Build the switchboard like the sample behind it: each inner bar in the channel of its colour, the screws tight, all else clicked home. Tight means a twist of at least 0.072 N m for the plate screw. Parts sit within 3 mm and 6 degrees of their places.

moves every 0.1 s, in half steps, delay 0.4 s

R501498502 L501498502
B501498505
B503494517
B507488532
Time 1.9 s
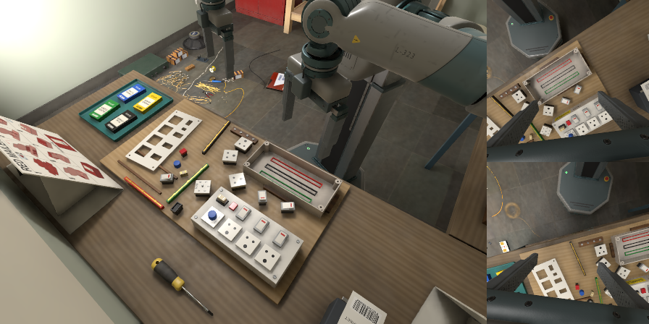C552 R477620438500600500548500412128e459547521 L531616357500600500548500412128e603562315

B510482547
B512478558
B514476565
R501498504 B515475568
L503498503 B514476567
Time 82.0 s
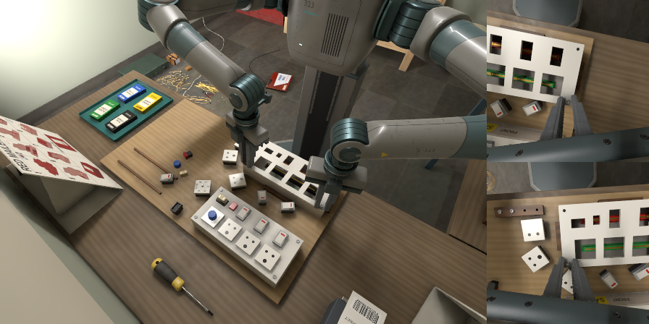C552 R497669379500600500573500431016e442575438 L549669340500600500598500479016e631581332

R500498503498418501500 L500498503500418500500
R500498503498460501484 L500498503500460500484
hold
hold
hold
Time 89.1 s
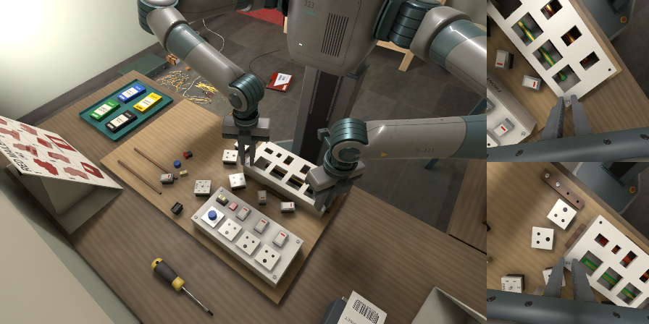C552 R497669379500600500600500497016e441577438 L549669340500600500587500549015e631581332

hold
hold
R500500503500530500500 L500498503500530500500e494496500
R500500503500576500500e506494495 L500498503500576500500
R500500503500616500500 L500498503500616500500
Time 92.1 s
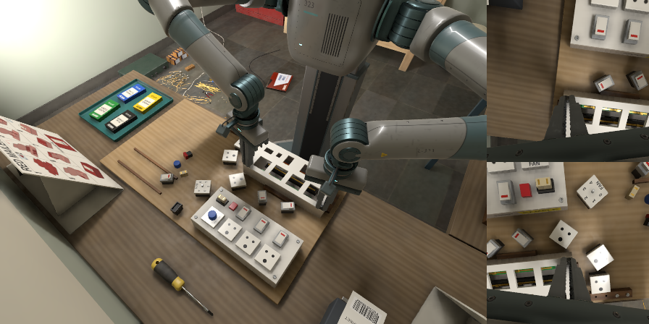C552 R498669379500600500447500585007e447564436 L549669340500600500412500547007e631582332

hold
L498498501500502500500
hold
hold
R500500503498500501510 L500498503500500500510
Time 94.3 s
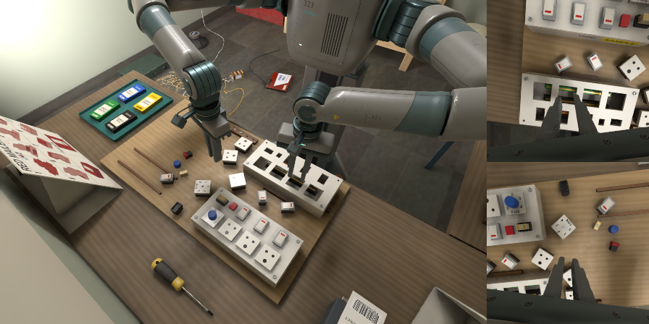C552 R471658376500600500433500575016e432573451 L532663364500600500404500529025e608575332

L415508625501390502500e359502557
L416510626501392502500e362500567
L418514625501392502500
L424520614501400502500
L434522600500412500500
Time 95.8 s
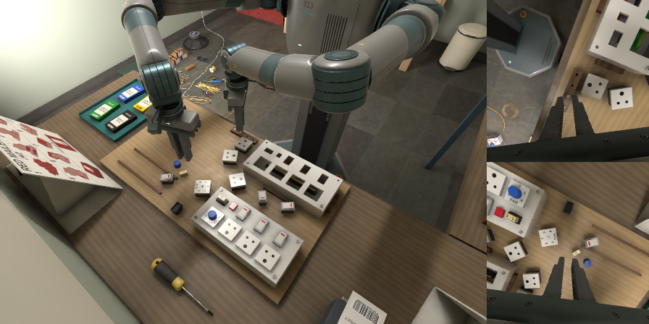C552 R451656375500600500406500533016e428577456 L491671421500600500487500401018e543579359

R506498500
L506500498
L504498499
hold
R503496500
hold
L503500500
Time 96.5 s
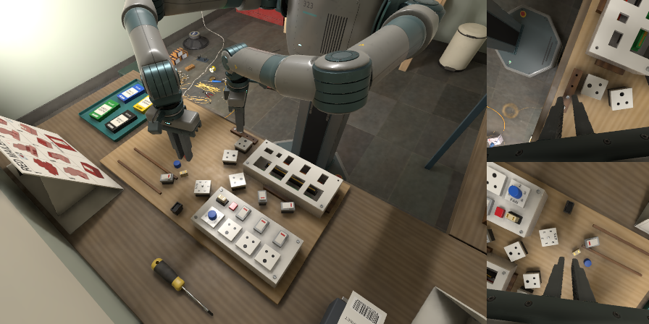C552 R452656375500600500406500533016e428577456 L492671421500600500487500401018e544580359

L503512500
R503498500498500501500 L501526502
L501530502
R503498500 L501526502
L503518500
L503512500
L503506500
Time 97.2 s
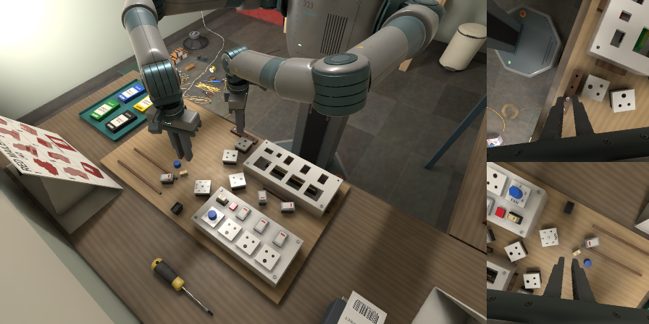C552 R452656375500600500406500533016e428577456 L492674421500600500487500401018e544581359

hold
hold
L503500500498500501481
hold
hold
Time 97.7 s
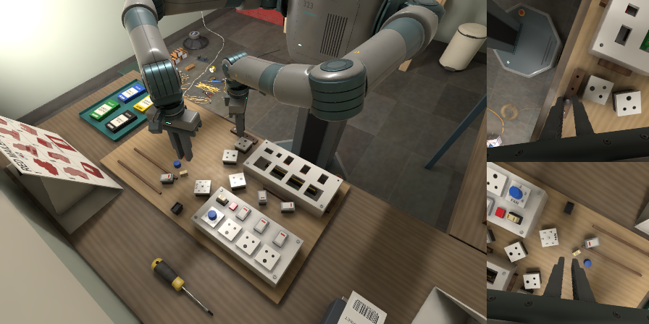C552 R452656375500600499406500533016e428577456 L492678421500600500487500401018e543584359

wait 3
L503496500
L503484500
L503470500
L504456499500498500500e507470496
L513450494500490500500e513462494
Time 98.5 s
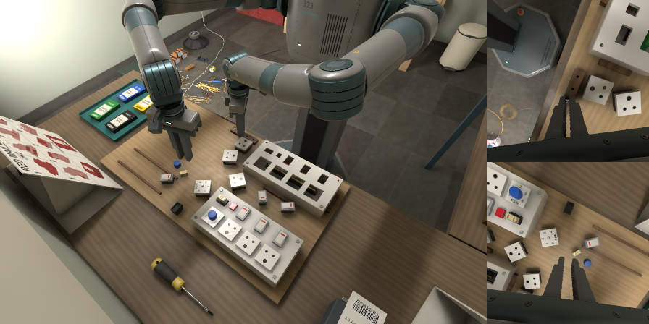C552 R452656375500600499406500533016e428577456 L492678421500600500487500401007e543584359

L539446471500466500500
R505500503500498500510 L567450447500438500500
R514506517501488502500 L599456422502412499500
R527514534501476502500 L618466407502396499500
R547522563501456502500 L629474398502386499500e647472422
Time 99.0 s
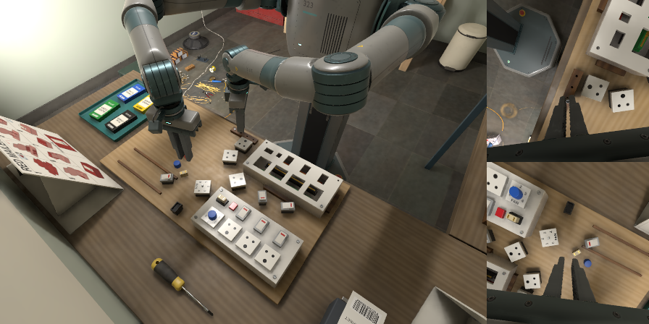C552 R452656375500600499406500533016e428577456 L492672420500600500488500401007e544579358

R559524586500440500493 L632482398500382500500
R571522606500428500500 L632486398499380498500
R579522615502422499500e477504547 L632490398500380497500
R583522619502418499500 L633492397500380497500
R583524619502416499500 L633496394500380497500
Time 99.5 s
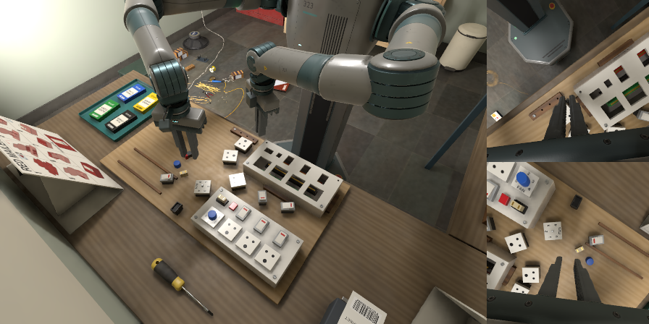C552 R455658380499600500402499521026e426577459 L512663404499600500548500412008e566571344

R581526618502416499500 L632498396499380498500e691508485
R579530615502420499500 L629502398499380498500e690512499
R570532601503430500500 L618504407499390498500e674518511
R558534585503442500500 L603508421499404498500e648522517
R541532560502458499500 L573518444499432498500e598520515
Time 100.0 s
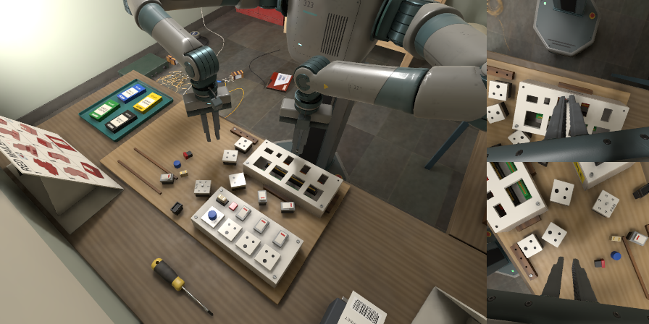C552 R471663403499600499406499465019e421579470 L539661382500600500598500482007e605570333

R524530537502474499500 L545524466499460498500
R510520521 L519520486499482498500
hold
hold
R501500504
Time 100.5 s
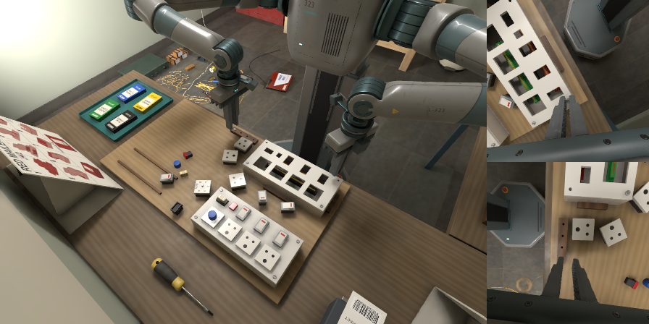C552 R485670423499600499435499424019e420583473 L563663363500600501583500555007e640573335

hold
hold
hold
hold
R498500501 L497498503
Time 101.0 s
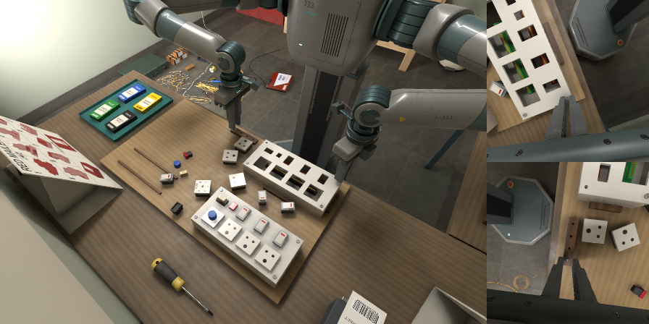C552 R486673425500600500439500421019e419585472 L566666361500600500578500562007e643575335

R497500503
hold
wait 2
R501498502
hold
hold
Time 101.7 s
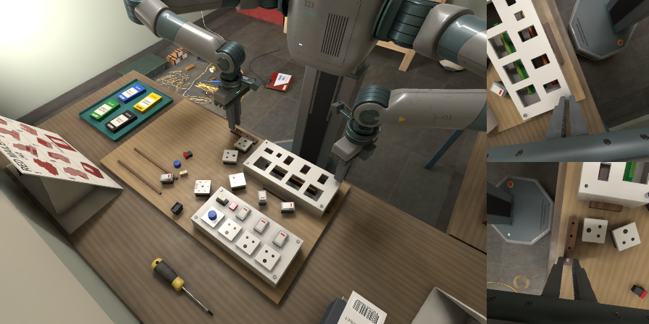C552 R486673425500600500439500421019e419585473 L565666361500600500579500562007e642575335

L500500503
hold
L500502503
L500504503
L500506503
L500506503
L500506503
L501506502
L501506502
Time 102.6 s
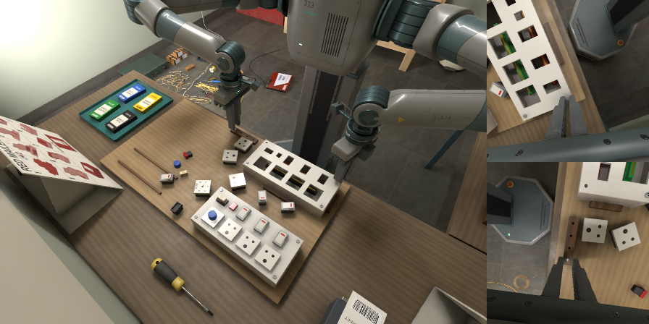C552 R486673425500600500439500421019e419585473 L565666361500600500579500562007e642575335

L501506502
hold
L500500503
hold
hold
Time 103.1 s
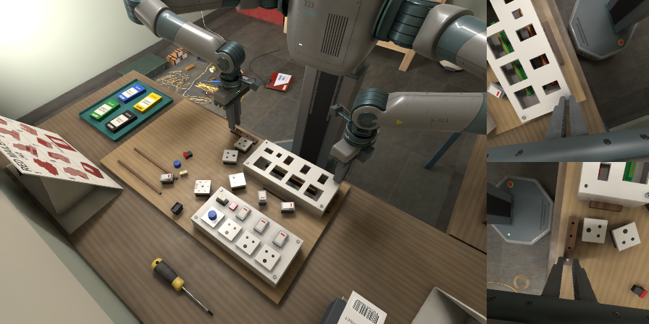C552 R486673425500600500439500421019e419585473 L565668361500600500579500562007e642576335

R501504502 L500500503500546500500
R501512502500498500500 L500500503500594500500
R501516502 L500500503500628500500e499496498
R501518502 L500500503500640500500
R500514503 L500500503500644500500
R501512504 L500500503500644500500e494494500
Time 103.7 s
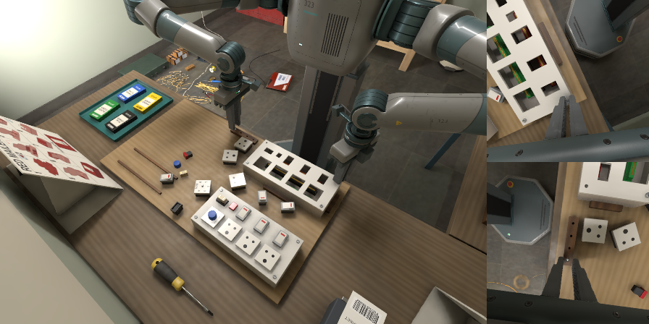C552 R486674425500600500439500421019e419585473 L565668361500600500586500551007e642576335

R500508503 L500500503500644500500
L500500503500644500500
R501502502 L500500503500644500500e494496500
R501500502 L500500503500644500500
R501500502500500500481 L500500503500644500500
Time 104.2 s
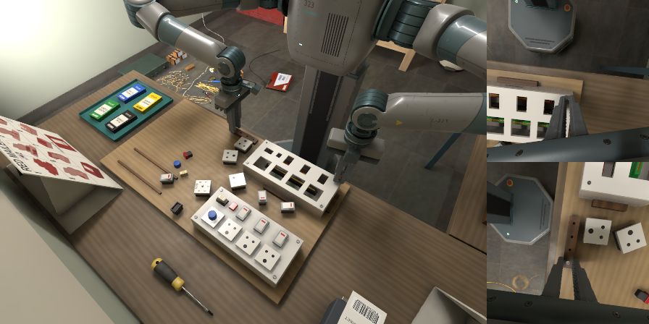C552 R486677425500600500439500421019e419588472 L565668361500600500588500453007e642576335

L500500503500644500500e494494500
L500500503500644500500
L500500503500644500500
R500494503 L500500503500644500500e494496500
R500482503 L500500503500644500500
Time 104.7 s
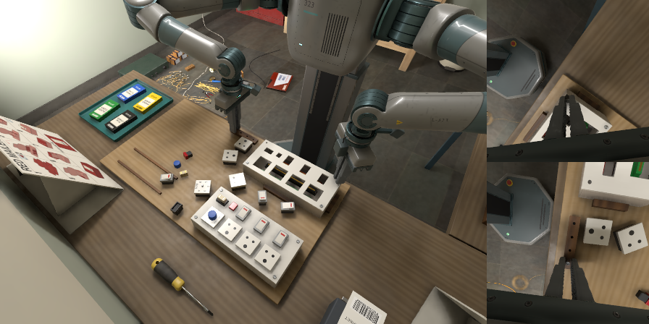C552 R486678425500600500439500421013e419588472 L565668361500600500512500401007e641575335

R500470503 L500500503500644500500
R501462502500498500500 L500500503500644500500e494494500
R504458499500490500500 L500500503500644500500
R511458491500466500500e505464490 L500500503500644500500
R519460486500442500500e513464475 L500500503500644500500e499496498
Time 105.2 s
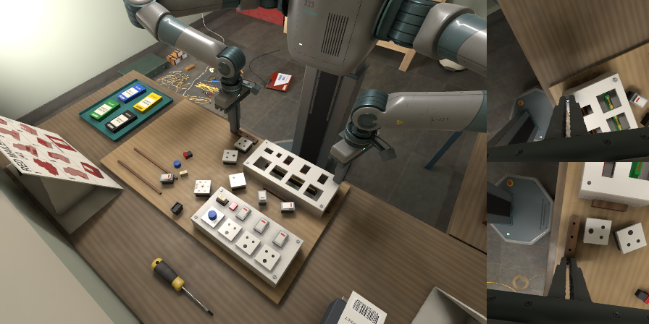C552 R486676425500600500439500421007e419588472 L565668361500600500413500450007e641574335

R528468478500418500500e517470464 L500500503500644500500
R533472474500402500500e521476458 L500500503500644500500
R535480470500394500500e523484453 L500500503500644500500e496494498
R535482470500390500500e523486453 L500500503500640500500
R538486470500388500500e525490452 L500500503500604500500
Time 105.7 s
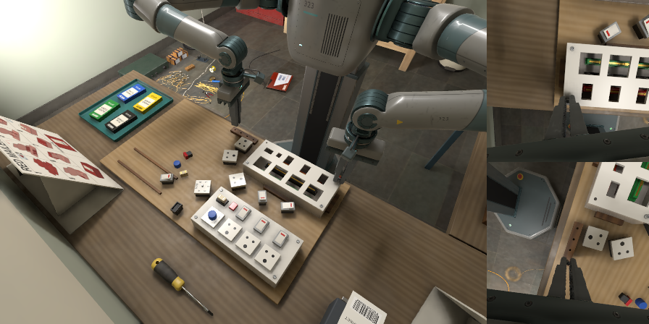C552 R488668423500600500458500409007e420581471 L565668361500600500414500551007e641573335

R538490470500386500500e527492452 L500500503500560500500
R538490470500384500500e526498454
R538490467500384500500e524498455
R538492467500384500500e529496454
R539496469500384500500e527500455
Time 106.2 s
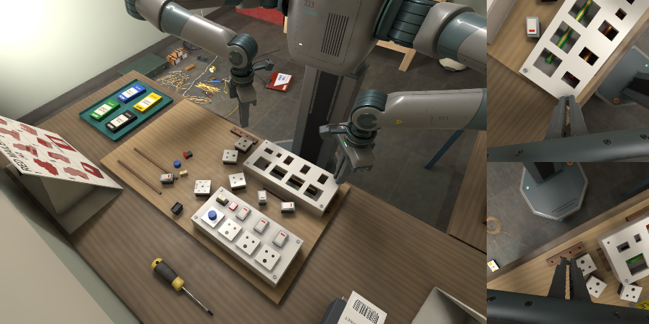C552 R496664417500600500535500406007e425577461 L565668361500600500491500600007e640571335

R538496470499384498500e528504459
R538496470499382498500e533504458
R536498468497384500500e531504460
R536498468498384501500
R534500473498394501500
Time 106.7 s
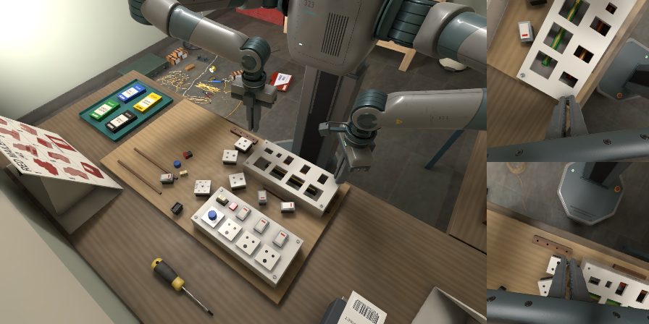C552 R504663409500600500594500466007e432576451 L565668361500600500497500600007e640571335

R530502477500408500500
R522508483500432500500
R512516489499458498500
R506516498497478500500
hold
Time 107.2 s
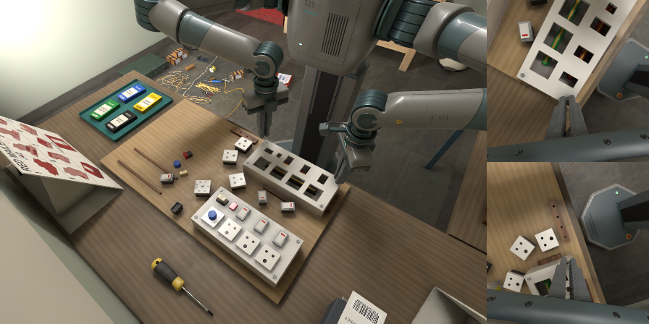C552 R512663402500600500589500547007e438576442 L565668361500600500497500600007e640571335

hold
R500500503500500500500
hold
hold
R500500503503500500500
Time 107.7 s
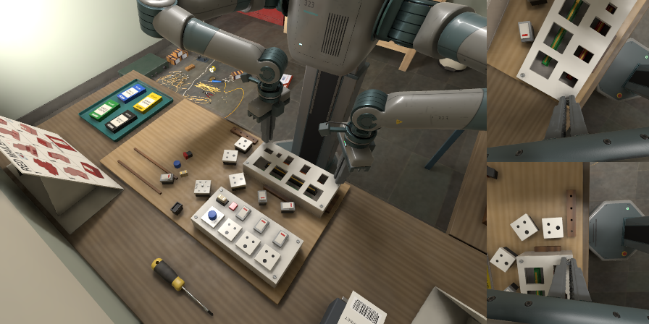C552 R514665400500600499574500568007e440579439 L565668361500600500497500600007e640571335

R498502504
hold
R498504501
R498504501
R500506503
R500506503
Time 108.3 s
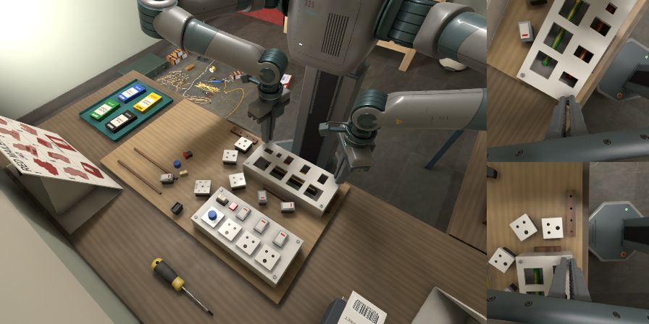C552 R514666400500600501574500568007e441580438 L565668361500600500497500600007e640571335

R500506503
R500506503
R500508503
hold
hold
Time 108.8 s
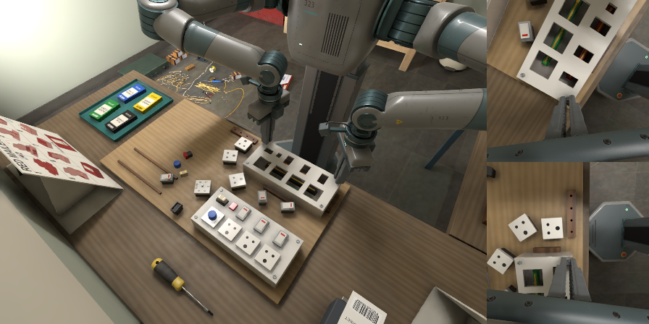C552 R514667400500600501574499568007e441580438 L565668361500600500497500600007e640571335

hold
R500500503500546500500e500500500
R500500503500592500500
R500500503498624501500
R500500503498634501500e502502499
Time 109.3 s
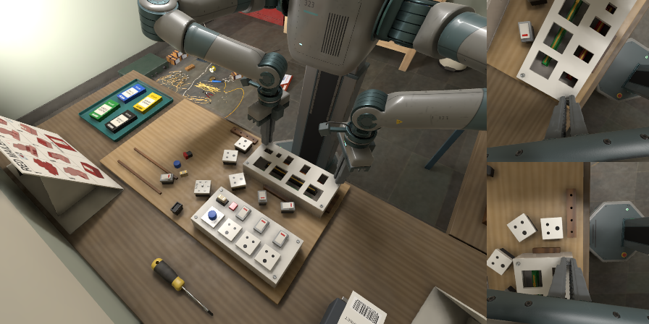C552 R514668400500600501574500568007e441581438 L565668361500600500497500600007e640571335

R500500503500638500500
R500500503500640500500
R500500503500640500500e500502500
R500500503500640500500
R500500503498640501500
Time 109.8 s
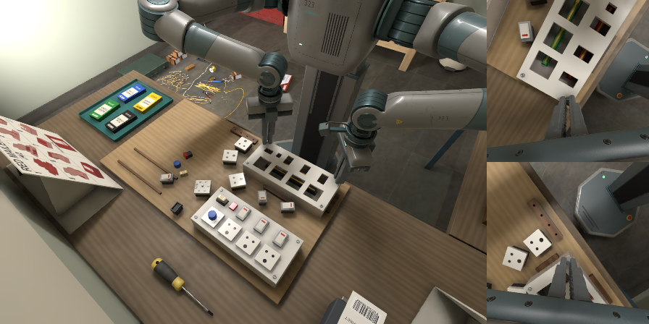C552 R514668400500600500600500503007e441581438 L565668361500600500497500600007e640571335

R500500503498640501500
R500500503500638500500e498502501
R500500503500638500500
R500500503500640500500
R500500503498640501500
